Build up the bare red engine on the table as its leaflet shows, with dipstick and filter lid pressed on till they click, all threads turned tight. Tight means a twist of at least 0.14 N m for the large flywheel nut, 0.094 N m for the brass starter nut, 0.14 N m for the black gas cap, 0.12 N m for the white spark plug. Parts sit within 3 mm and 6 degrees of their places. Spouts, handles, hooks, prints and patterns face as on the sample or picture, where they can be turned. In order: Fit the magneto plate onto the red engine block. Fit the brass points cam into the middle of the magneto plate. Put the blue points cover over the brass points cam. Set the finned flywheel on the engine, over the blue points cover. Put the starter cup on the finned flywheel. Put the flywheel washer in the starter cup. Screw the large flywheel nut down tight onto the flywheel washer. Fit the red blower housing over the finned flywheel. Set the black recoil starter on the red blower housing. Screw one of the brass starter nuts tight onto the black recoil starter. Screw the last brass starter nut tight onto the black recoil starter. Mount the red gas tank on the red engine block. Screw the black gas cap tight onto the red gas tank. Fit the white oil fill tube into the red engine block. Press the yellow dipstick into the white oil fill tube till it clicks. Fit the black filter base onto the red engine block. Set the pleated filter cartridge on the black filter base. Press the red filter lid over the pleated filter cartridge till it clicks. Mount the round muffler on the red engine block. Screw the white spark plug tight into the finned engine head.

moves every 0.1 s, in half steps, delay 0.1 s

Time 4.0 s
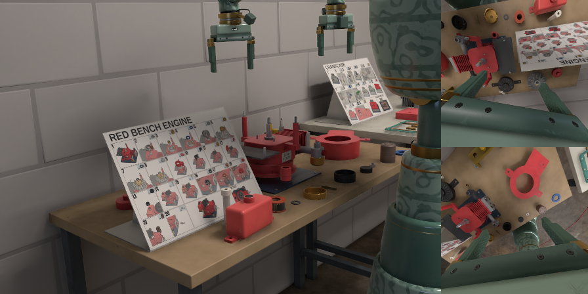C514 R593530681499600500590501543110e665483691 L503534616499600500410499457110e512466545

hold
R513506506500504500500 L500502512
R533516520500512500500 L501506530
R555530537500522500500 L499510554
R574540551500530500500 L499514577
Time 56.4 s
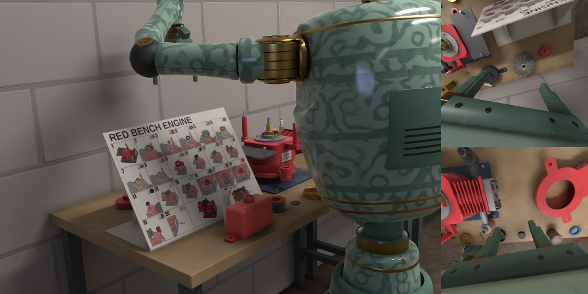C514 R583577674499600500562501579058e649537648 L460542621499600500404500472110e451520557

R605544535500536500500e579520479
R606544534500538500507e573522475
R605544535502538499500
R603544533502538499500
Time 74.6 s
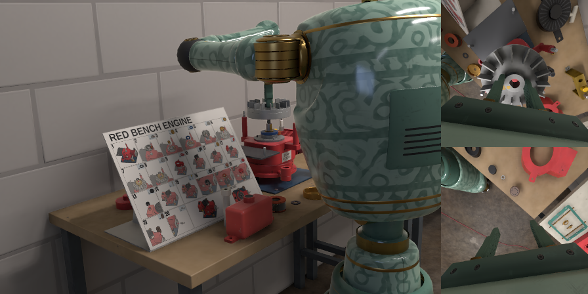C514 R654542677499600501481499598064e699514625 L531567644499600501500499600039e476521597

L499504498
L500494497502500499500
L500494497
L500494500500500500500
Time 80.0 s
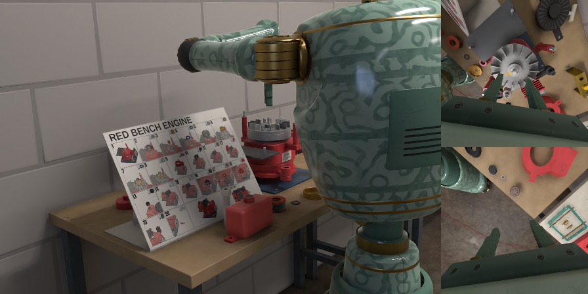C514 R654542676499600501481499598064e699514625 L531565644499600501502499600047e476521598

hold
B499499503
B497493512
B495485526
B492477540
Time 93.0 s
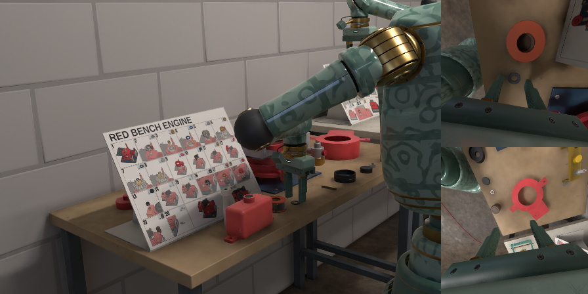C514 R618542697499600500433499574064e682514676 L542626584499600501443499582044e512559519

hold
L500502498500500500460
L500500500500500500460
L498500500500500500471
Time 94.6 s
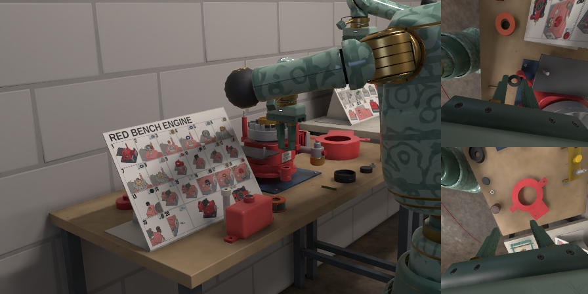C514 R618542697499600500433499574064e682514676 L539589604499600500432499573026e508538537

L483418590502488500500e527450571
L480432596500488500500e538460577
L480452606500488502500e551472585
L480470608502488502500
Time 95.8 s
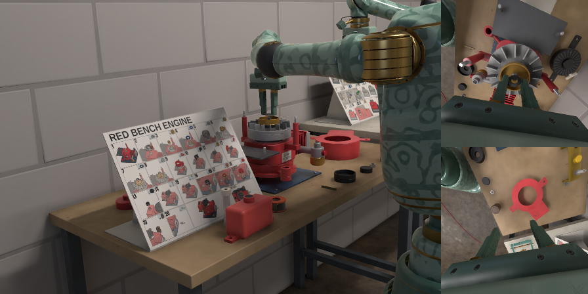C514 R618542697499600500433499574064e682514676 L531573644500600500420499560026e529525571

hold
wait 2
L502500498
hold
hold
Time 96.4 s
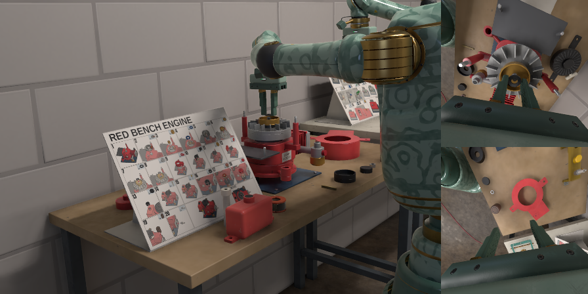C514 R618542697499600500433499574064e682514676 L531574644499600500420499560026e529525571

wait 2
L500502498500500502500
L500506500
L500508500
L502510500
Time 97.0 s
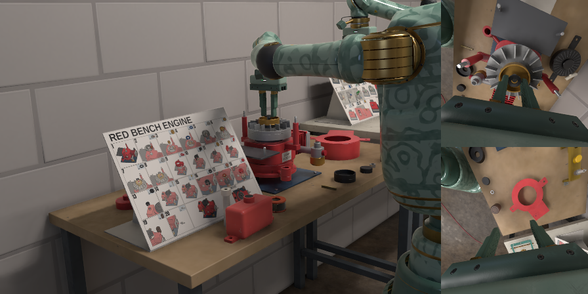C514 R618542697499600500433499574064e682514676 L531575644499600500420499560026e529526571

L502510498
L500510498
L500510498
L500510500
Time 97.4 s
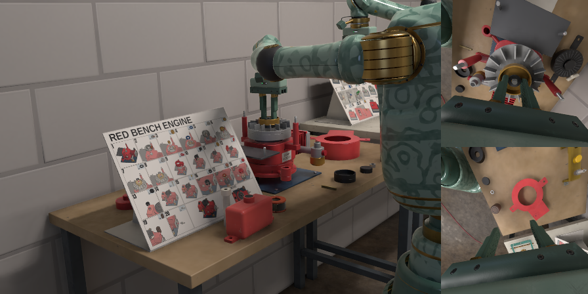C514 R618542697499600500433499574064e682514676 L531577643499600500420499560026e529527571

L500510500
L502510500
L502510498
L500508498
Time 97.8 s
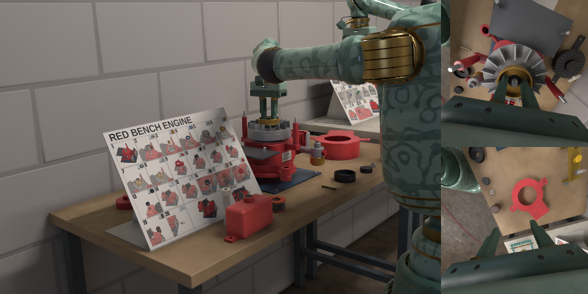C514 R618542697499600500433499574064e682514676 L531579644499600500420499560026e529529571

L500498500
hold
hold
hold
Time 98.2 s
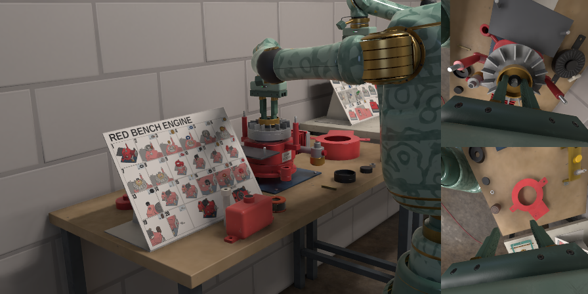C514 R618542697499600500433499574064e682514676 L531579644499600500420499560026e529529571

hold
L500500498
R500500498500500500497 L500500498500500500510
R501514492500498500500 L500498498500500500508
R503534481500494500493
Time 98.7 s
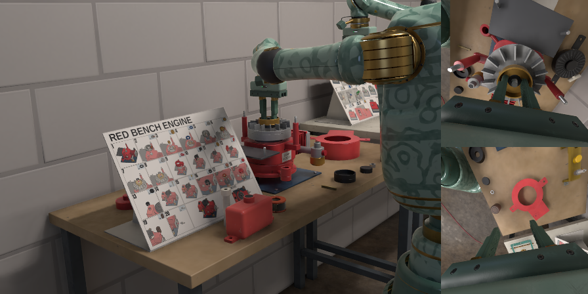C514 R618542697499600500433499574061e682514676 L531579644499600500420499560036e529529571

R505560469500490500500 L500484500
R506584459500488500492 L502464498
R507596450500484500500 L496450486
R506602448500484502493 L485446470
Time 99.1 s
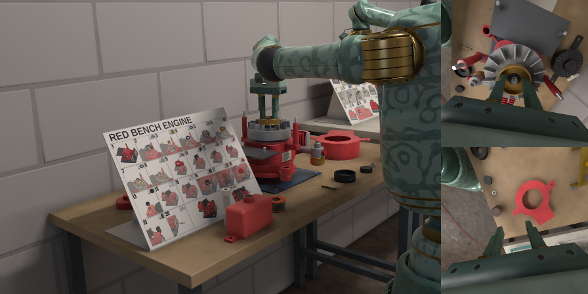C514 R618555691499600500429499570046e686520676 L531576643499600500420499560034e529527571

R506602446500484502500 L471452446
R506602446500484500496 L460462423
R504602449500484500500 L452470408
R504602449498484500500 L446472401
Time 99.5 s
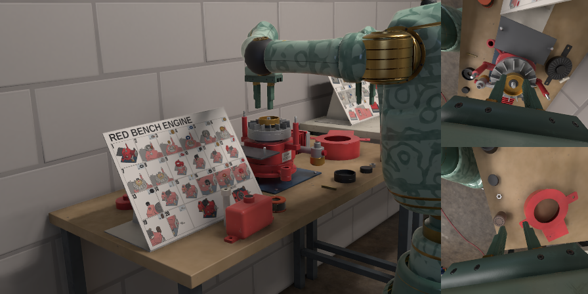C514 R620577680499600501421499561035e692528673 L525566633498600501420498560034e519522561

R506600448498484500500 L446472399
R506602448500482500500 L446470397
R507598450500484502500 L446470395
R506592457500486502500 L446472397
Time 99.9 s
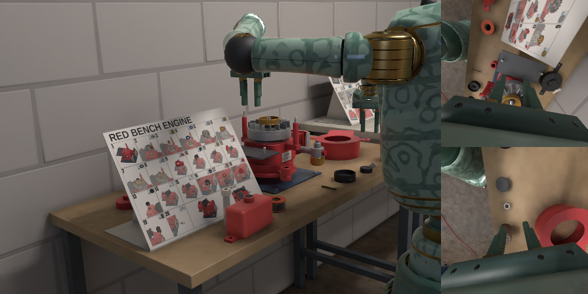C514 R620600670500600500413499550035e692535672 L514560611498600501420498560034e507518540

R503574469500488500500 L446472397
R502554484500492500500 L446470397
R501530494500496500500 L446470397500500498500
L446470397
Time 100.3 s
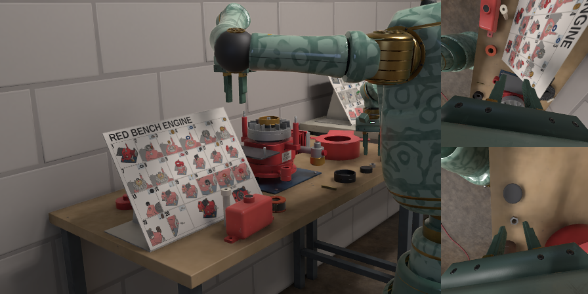C514 R621617663499600500410499543035e690542672 L502554589498600501420498560034e503515518

R502500500 L446472397
L446470399
L449472403
L451474406
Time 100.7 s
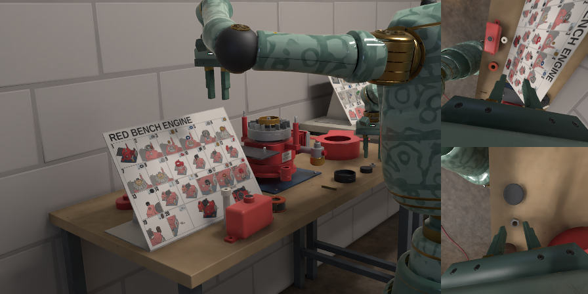C514 R621619663499600500409499542035e690543671 L490547567499600502420498560034e504514499

L460480425
L472484448
L486492472
L494496489
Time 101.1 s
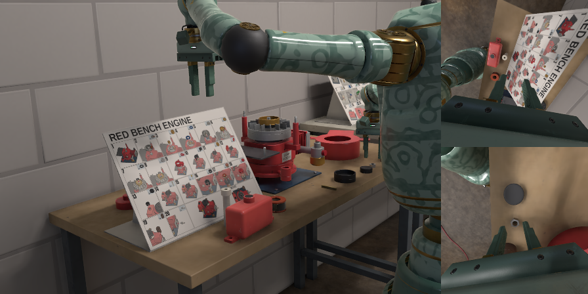C514 R621619663499600500409499542035e690543671 L482543551499600502420499560034e507513488

hold
hold
hold
hold
R500518500500500502500
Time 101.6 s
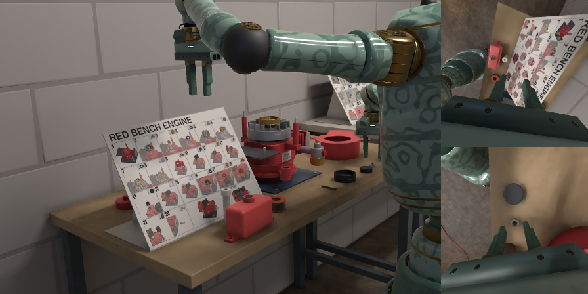C514 R621619663499600500409499542035e690543671 L481542550499600501420499560034e507513487

R500538500
R500538500
R500526500
R500512498
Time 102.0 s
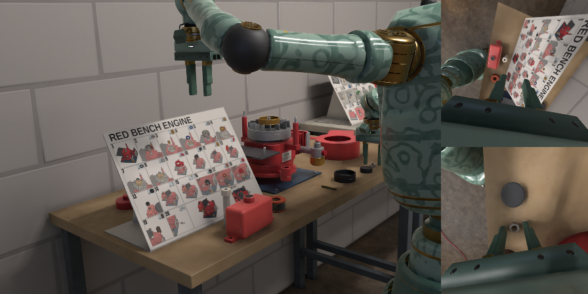C514 R621625663499600500409499542035e689545671 L481542550499600501420499560034e507513487

R500504500500500500465
hold
hold
hold
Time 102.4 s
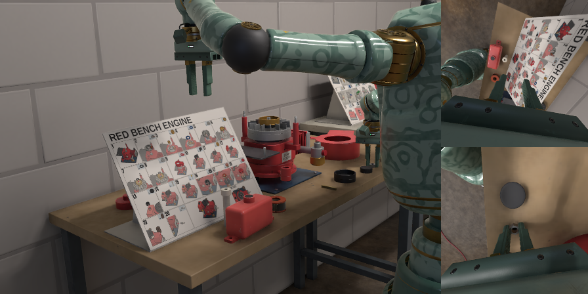C514 R621626663499600500409499542018e689546671 L481542550499600501420499560034e507513487

R502496500
R500482500500496500500
R496466499500490500500
R483452495500476500500
R462440492500462500500e472484514
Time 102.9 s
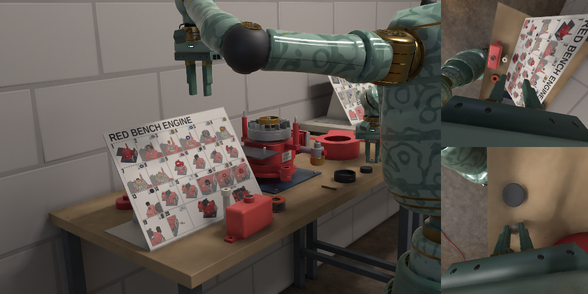C514 R620621663499600500407499537018e689545671 L481542550499600501420499560034e507513487

R435434486500448500500
R414434481500440500500
R404432478500434500500
R402432479500432500500
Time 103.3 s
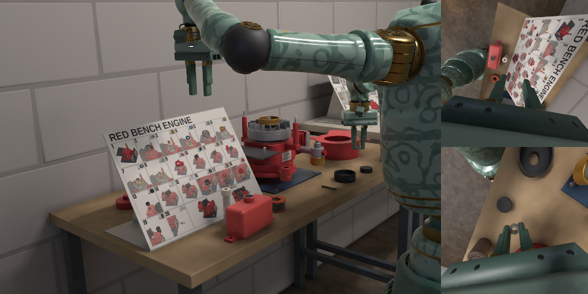C514 R605607659499600500400499497018e679543675 L481542550499600501420499560034e507513487

R404432478500434500500
R402432479500434500500
R402432481500434502500
R402432481500434502500
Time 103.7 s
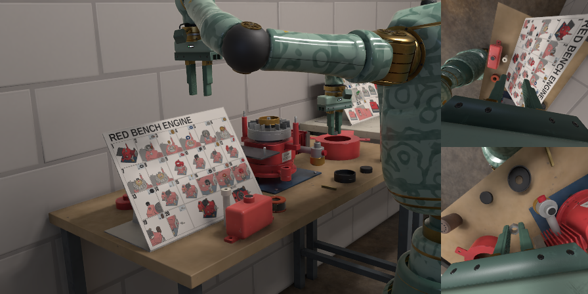C514 R584592655499600499415499448018e656540677 L481542550499600501420499560034e507513487

R404432478500434502500
R402434479500434500500
R399440477500434500500
R395448477500434502500
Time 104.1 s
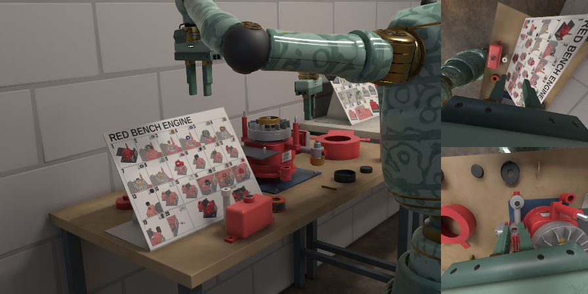C514 R562578650500600499451499413018e634534673 L481542550499600501420499560034e507513487

R391458478501434504500
R393468478503436504500
R408484480502446502500
R427496485502458502500
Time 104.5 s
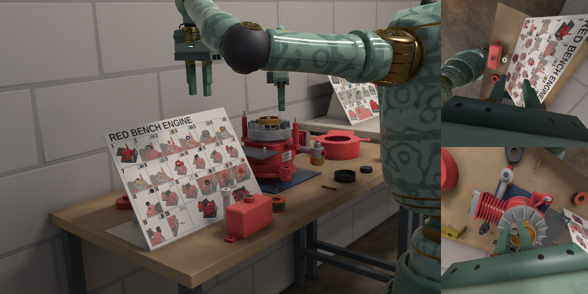C514 R539569645500600499497499400018e611531660 L481542550499600501420499560034e507513487

R456510492500470502500
R482522499500480502500
R496518501500490502500
hold
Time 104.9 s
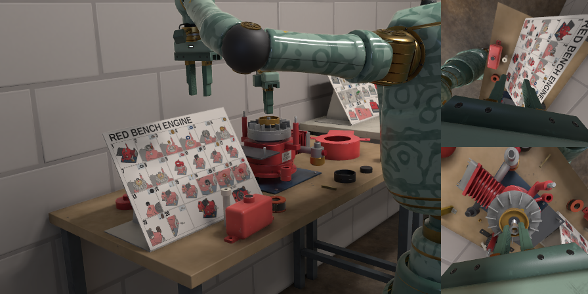C514 R531572643500600499518499402018e602532649 L481542550499600501420499560034e507513487

hold
hold
hold
R502500502
hold
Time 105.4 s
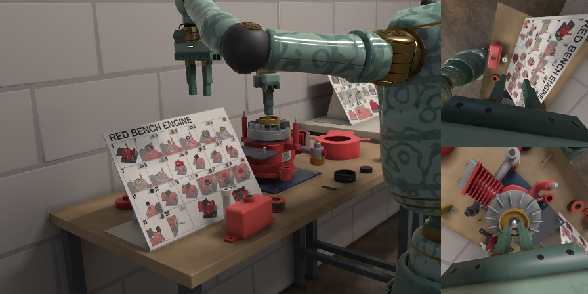C514 R531572643499600499518499402018e602533649 L481542550499600501420499560034e507513487

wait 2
R502500500
R502502500
R502504500500500502500
R502508500
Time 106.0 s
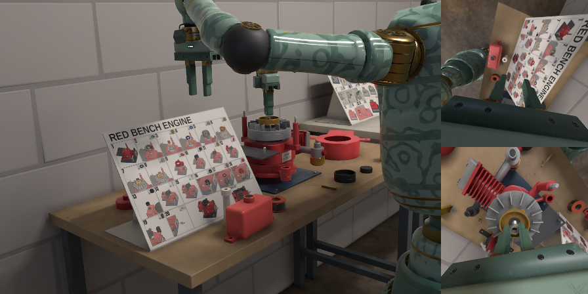C514 R531573643499600499518499402018e602533650 L481542550499600501420499560034e507513487

R502510500
R500510500
R500510500
R502510500
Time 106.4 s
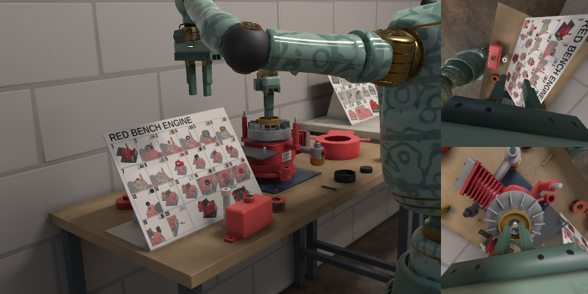C514 R531575644499600499518499402018e603535650 L481542550499600501420499560034e507513487

R502510500
R502510500
R502498500500500500500
R502498500500500500500
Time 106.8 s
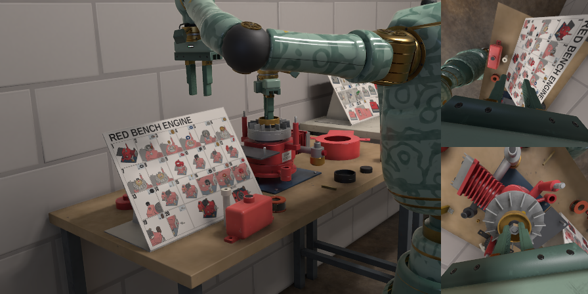C514 R531576643498600499518499402018e603536650 L481542550499600501420499560034e507513487

hold
hold
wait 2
R502498500502546498500
R502498500500592498500
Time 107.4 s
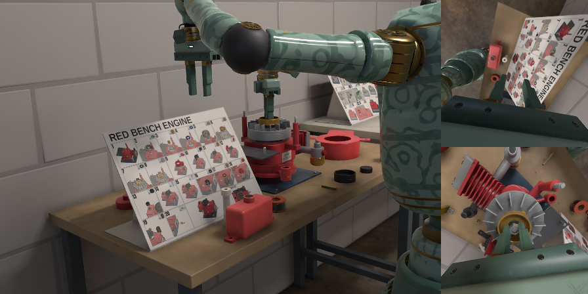C514 R531576643498600499518499402018e603536650 L481542550499600501420499560034e507513487

R502498500500608500500
R502498500500610500500
R502498500498612498500
R502500500498612498500
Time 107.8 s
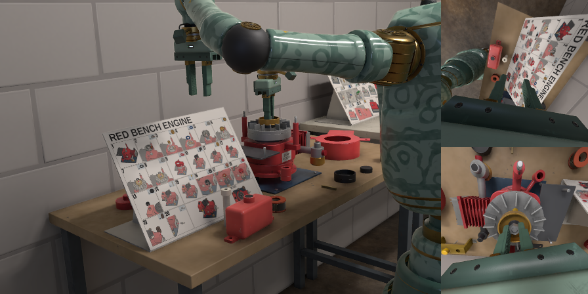C514 R531576643499600499446499416018e603532651 L481542550499600501420499560034e507513487

R502500500500610500500
R502500500500610500500
R502500500498610500500
R502500500498610500500
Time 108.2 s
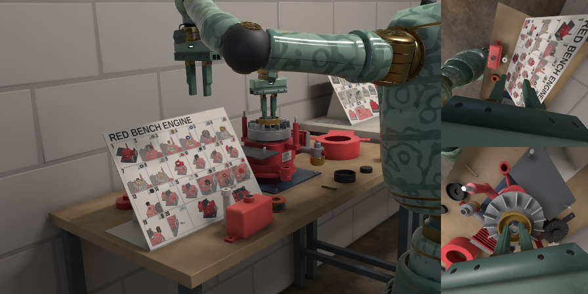C514 R531577643499600499401499483018e604529652 L481542550499600501420499560034e507513487

R502500500498610498500e503474504
R502500500498612498500
R502500500498610500500
R502500500498610500500
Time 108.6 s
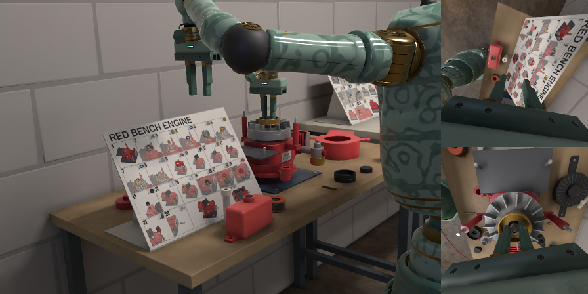C514 R531577643498600499421500562018e604524653 L481542550499600501420499560034e507513487

R502500500498610498500
R504500499498612498500
R504500499498612500500
R504500499498610500500
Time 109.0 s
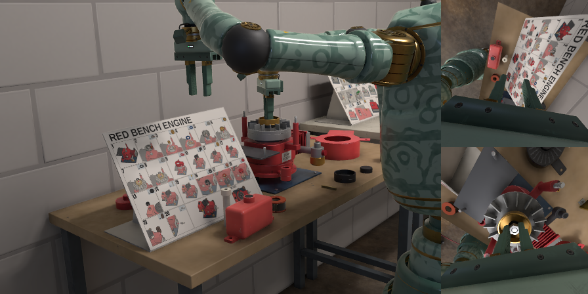C514 R531577643498600499493501600018e604519653 L481542550499600501420499560034e507513487

R504500499498610498500e497472492
R504500499498610498500
R504500497498610500500
R502500498498612500500
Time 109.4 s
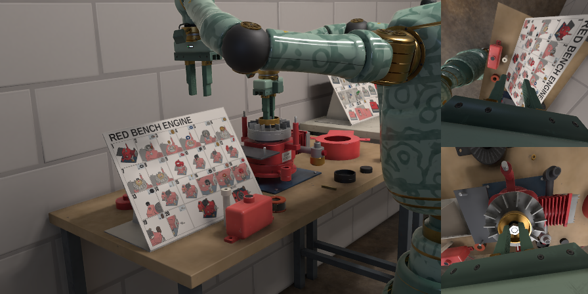C514 R531577643498600500569502573018e604514652 L481542550499600501420499560034e507513487

R502500498496612501500
R504500499496610501500e499474492
R504500499498610500500
R504500499500604500500
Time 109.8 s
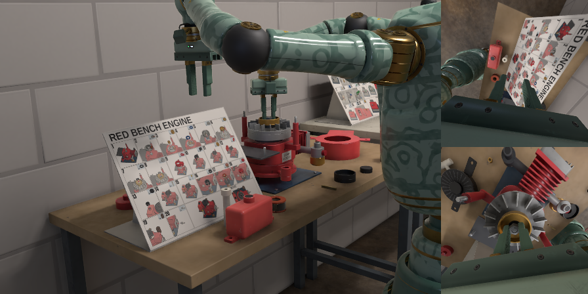C514 R531577643498600500600502498018e603509650 L481542550499600501420499560034e507513487

R502500500500564500500
R502500500500522500500
hold
hold
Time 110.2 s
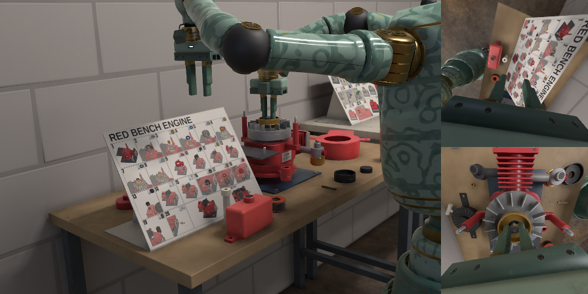C514 R531577643498600500587502450018e602506648 L481542550499600501420499560034e507513487

R502500500500496500511
R502500500500488500500
R502498498500454500500
R502498498500418500500
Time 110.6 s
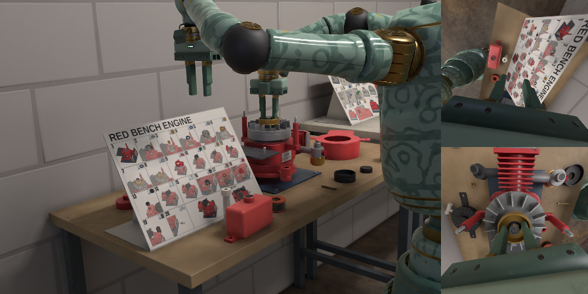C514 R531577643498600500588502453029e603506648 L481542550499600501420499560034e507513487

R500500500500400500500e503520510
R500500500500394500500
R500498498502394502500
R502498498502394502500
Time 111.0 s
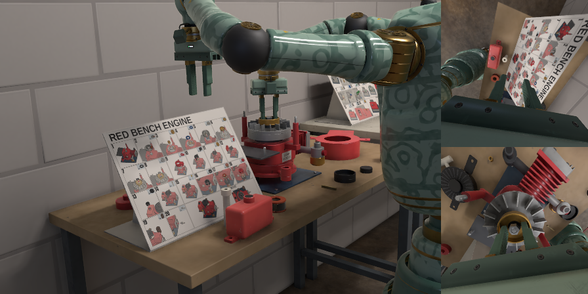C514 R531577643498600499598502521029e603510651 L481542550499600501420499560034e507513487

R502498500502394500500
R500500500500392500500
R500500500500392500500e503520504
R502500500502394500500
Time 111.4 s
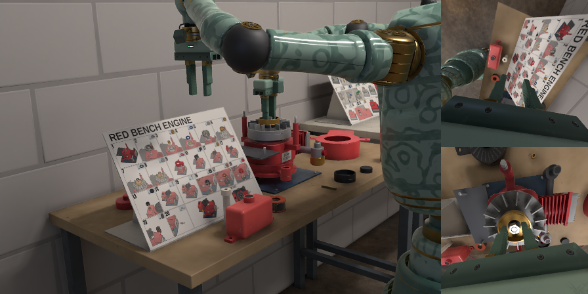C514 R531577643498600499553502585029e604516653 L481542550499600501420499560034e507513487

R502498500502394502500
R502500500500394502500
R500500500500392500500
R500500500502394500500
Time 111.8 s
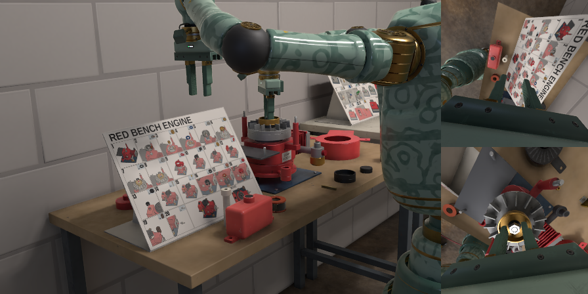C514 R531577643498600498475501597029e604521653 L481542550499600501420499560034e507513487

R502498498502394502500
R502498498502394502500
R502500500502394500500
R500500500502394500500
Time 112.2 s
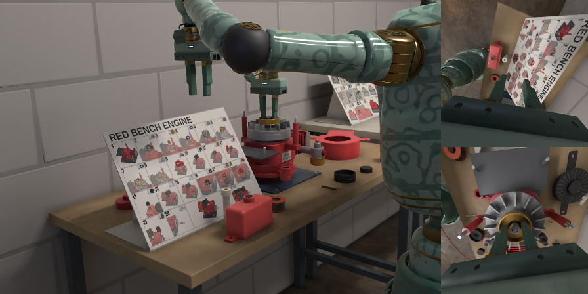C514 R531577643498600498413499549029e604526653 L481542550499600501420499560034e507513487

R500500498500392500500e499510496
R500498500500392500500
R502498500500394502500
R502500500500394502500
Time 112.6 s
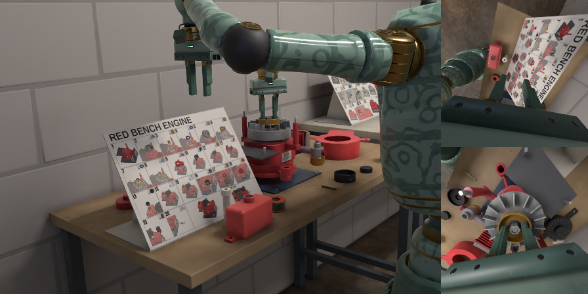C514 R531577643499600498404499471029e603528652 L481542550499600501420499560034e507513487

R500500502502394502500
R500500500502392502500
R502498498502394500500
R502498500502400500500
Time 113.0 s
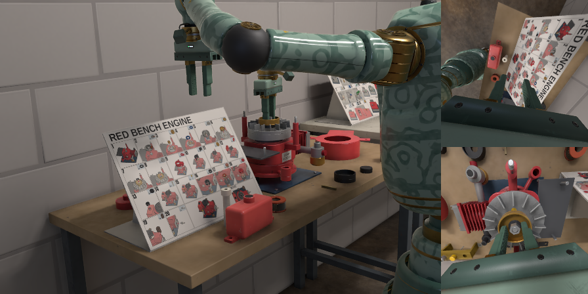C514 R531577643499600499454499411029e603533651 L481542550499600501420499560034e507513487

R500498500500438500500
R500500498500478500500
hold
hold
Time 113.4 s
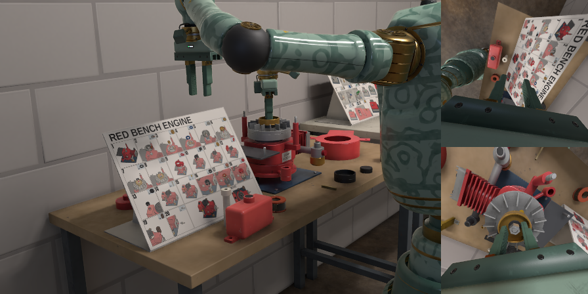C514 R531577643499600499500499400029e603535650 L481542550499600501420499560034e507513487

R502498500500502500471
R502498500500512500500
R500498500500546500500
R500498500500582500500
